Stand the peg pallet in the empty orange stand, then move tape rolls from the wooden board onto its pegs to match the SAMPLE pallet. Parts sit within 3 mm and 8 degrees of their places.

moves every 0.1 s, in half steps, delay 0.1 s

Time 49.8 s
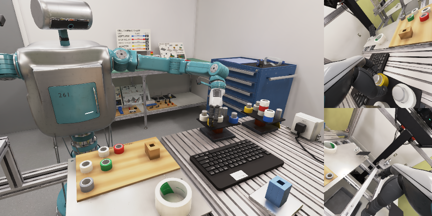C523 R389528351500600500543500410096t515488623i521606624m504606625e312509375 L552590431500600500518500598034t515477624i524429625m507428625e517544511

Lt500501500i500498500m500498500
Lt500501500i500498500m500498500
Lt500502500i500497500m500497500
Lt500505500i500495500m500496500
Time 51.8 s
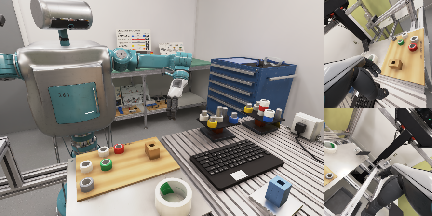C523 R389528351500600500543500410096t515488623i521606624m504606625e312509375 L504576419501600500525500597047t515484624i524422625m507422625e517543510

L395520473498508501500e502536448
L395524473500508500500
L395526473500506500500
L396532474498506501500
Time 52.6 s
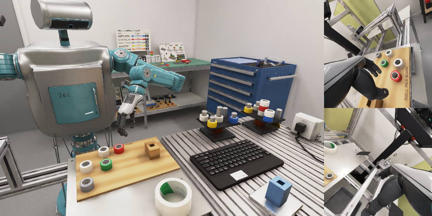C523 R389528351500600500543500410096t515488623i521606624m504606625e312509375 L460590407500600500533500594047t515484624i524422625m507422625e512564483

L472538494
L490522497
hold
hold
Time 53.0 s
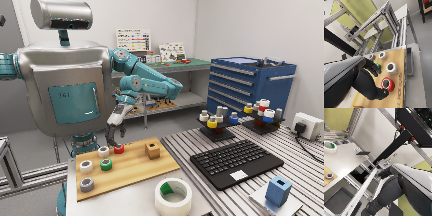C523 R389528351500600500543500410096t515488623i521606624m504606625e312509375 L455596406500600500534500594047t515484624i524422625m507422625e510568481

hold
L501514502
L500528500
L500538500
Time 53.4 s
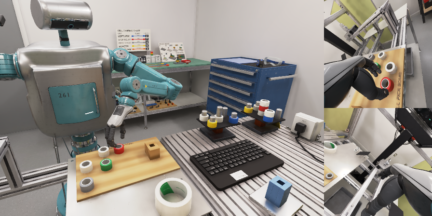C523 R389528351500600500543500410096t515488623i521606624m504606625e312509375 L455598406500600500534500594047t515484624i524422625m507422625e510568482

L500542500t500497500i500503500m500503500
L502532499t500495500i500505500m500505500
L500518500i500505500m500505500
Lt500496500i500505500m500505500
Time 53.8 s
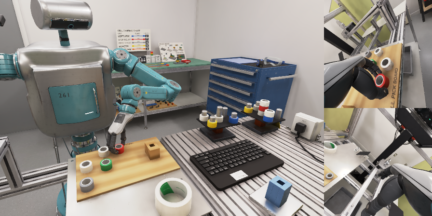C523 R389528351500600500543500410096t515488623i521606624m504606625e312509375 L455606406500600500534500594039t515480624i524426625m507427625e508571484

L500502500t500496500i500505500m500505500
Lt500500501i500505500m500501500
Lt500499500i500501500m500501500
L501498502t500494499i499502499m500502499
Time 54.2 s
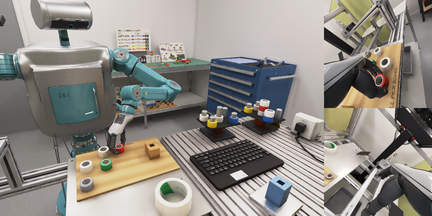C523 R389528351500600500543500410096t515488623i521606624m504606625e312509375 L455606406500600500534500594036t515481625i524430626m507429626e508571484

L504484502t501488498i499503499m499505499
L511466504t501486497i499506499m499507498
L533444510
L556430520t501487497i499508499m500508498
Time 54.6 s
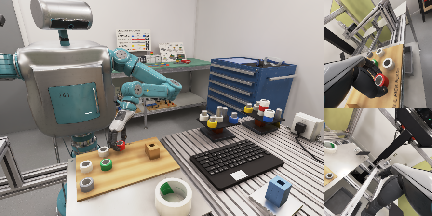C523 R389528351500600500543500410096t515488623i521606624m504606625e312509375 L458599407500600500534500594033t515478624i524430626m506429625e511567485

L576430527
L587438531
L593444532t501486497
L594450533
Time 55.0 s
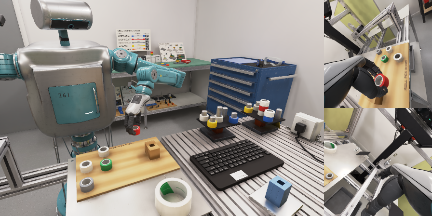C523 R389528351500600500543500410096t515488623i521606624m504606625e312509375 L476585414500600500534500594033t515479624i524431626m506430625e517553499

L597454533
L600458534
L601462535
L601466535
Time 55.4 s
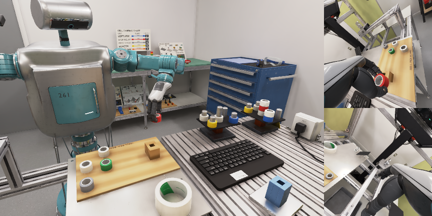C523 R389528351500600500543500410096t515488623i521606624m504606625e312509375 L495577420500600500534500594033t515479624i524430626m506430625e517543510

L601468535
L602470537
L604474536
L604476536
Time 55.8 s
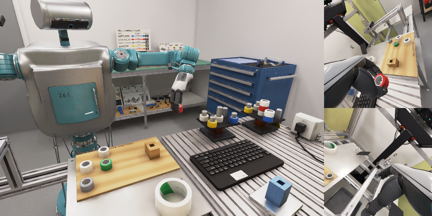C523 R389528351500600500543500410096t515488623i521606624m504606625e312509375 L517570428500600500534501594033t515479624i524430626m506430625e516534518

L605478537
L605482537
L607488536
L607494536e513522452
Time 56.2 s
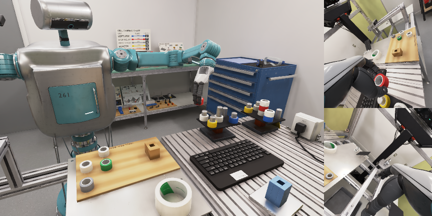C523 R389528351500600500543500410096t515488623i521606624m504606625e312509375 L543565437499600499534501594033t515479624i524430626m506430626e517536515

L603504534
L593516532t500486497
L563528522
L533530510
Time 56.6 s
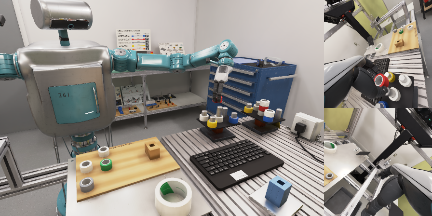C523 R389528351500600500543500410096t515488623i521606624m504606625e312509375 L560567443499600499534502594033t515478624i524430626m506430626e518539506

L514518505
hold
L502502499502500499500
hold
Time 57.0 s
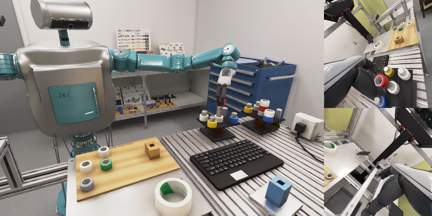C523 R389528351500600500543500410096t515488623i521606624m504606625e312509375 L563570444500600500534500594033t514478624i524431626m506430626e519540503

hold
L499506498
L498512497
L498518497
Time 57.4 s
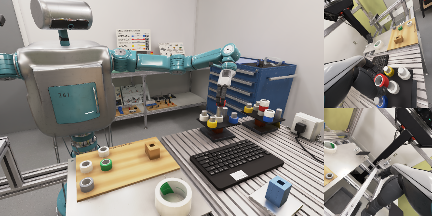C523 R389528351500600500543500410096t515488623i521606624m504606625e312509375 L563571444500600500534500594033t514478624i524431626m506430626e519541503

L499524498
L500538500
L500546500
L500544500
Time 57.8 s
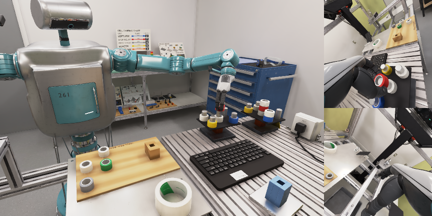C523 R389528351500600500543500410096t515488623i521606624m504606625e312509375 L563579443500600500534500594033t514479624i524431626m506430626e518543505

L500536500t501490498i499505498m500505498
L500522500t500497500i500502500m500502500
L500510500t500501500i500499500m500499500
Lt500501500i500498500
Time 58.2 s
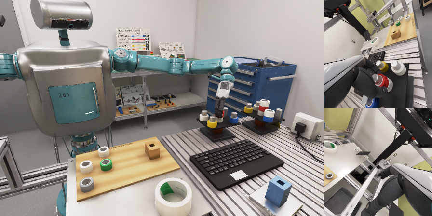C523 R389528351500600500543500410096t515488623i521606624m504606625e312509375 L563584443500600500534500594035t514480624i524430626m506430626e518544505

Lt500501500i500498500m500498500
Lt500502500i500497500m500497500
Lt500505500i500493500m500493500
hold
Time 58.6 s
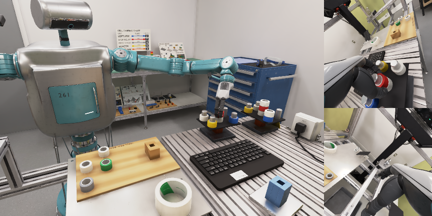C523 R389528351500600500543500410096t515488623i521606624m504606625e312509375 L563584443500600500534500594041t514482624i524426626m506426626e518544505

Lt501502500m500496500
L500496500
L500482500
L499462498
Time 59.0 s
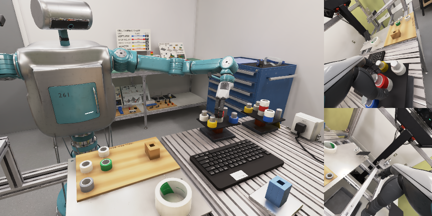C523 R389528351500600500543500410096t515488623i521606624m504606625e312509375 L563583443500600500534500594048t515485624i524422626m506422626e518544505

L495432496
L484412492
L456420479
L426442464
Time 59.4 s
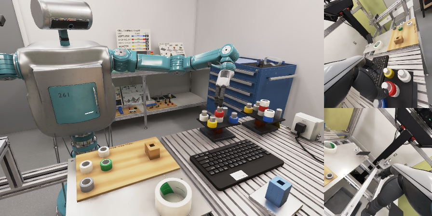C523 R389528351500600500543500410096t515488623i521606624m504606625e312509375 L558567441500600500534500594048t515484624i524422626m506422626e518540505

L407466456e496486534
L399486452e496484531
L396500451
L397508449
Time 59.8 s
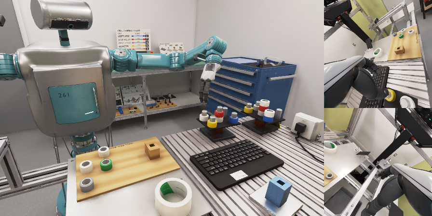C523 R389528351500600500543500410096t515488623i521606624m504606625e312509375 L540562432501600501534499594048t515484624i524422626m506422626e518538510

L398514450
L398518450
L398520450
L399522449
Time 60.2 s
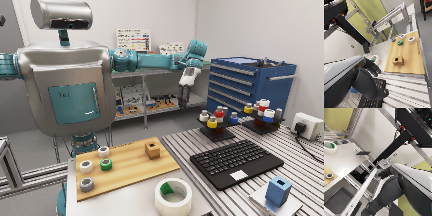C523 R389528351500600500543500410096t515488623i521606624m504606625e312509375 L516566421501600501534499594048t515484624i524422626m506422626e518541509

L401524451
L401526451
L401528451
L402528452
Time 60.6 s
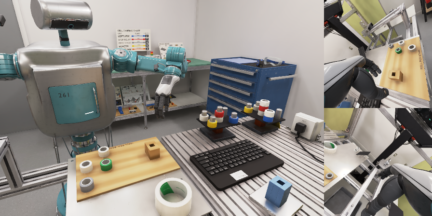C523 R389528351500600500543500410096t515488623i521606624m504606625e312509375 L494571410500600500534499594048t515484624i524422626m506422626e518548497

L402530452
L402532452
L402534452
L402534452e473532420
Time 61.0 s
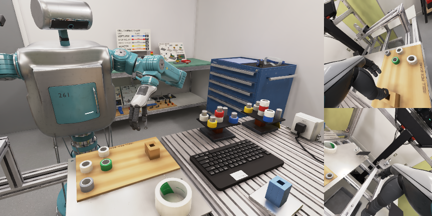C523 R389528351500600500543500410096t515488623i521606624m504606625e312509375 L473578400500600500534500594048t515484624i524422626m506422626e514557480

L403534454
L403536454
L405538453
L406540454
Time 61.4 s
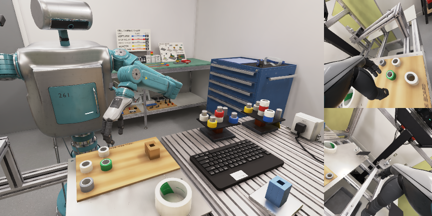C523 R389528351500600500543500410096t515488623i521606624m504606625e312509375 L454585391500600500534499594048t515484624i524422626m506422626e508562467

L408542457
L415540460
L435534469
L460526481
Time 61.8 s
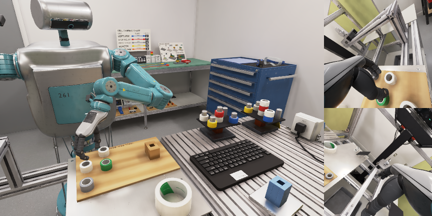C523 R389528351500600500543500410096t515488623i521606624m504606625e312509375 L434594381500600501534499594048t515484624i524422626m506422626e493569450

L483514491
L496504498
hold
hold
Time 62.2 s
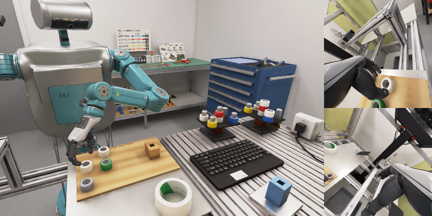C523 R389528351500600500543500410096t515488623i521606624m504606625e312509375 L432596380500600500534500594048t515484624i524422626m506422626e491571449

L500514500
L500528500
L500538500
L500542500t500496500i500503500m500504500
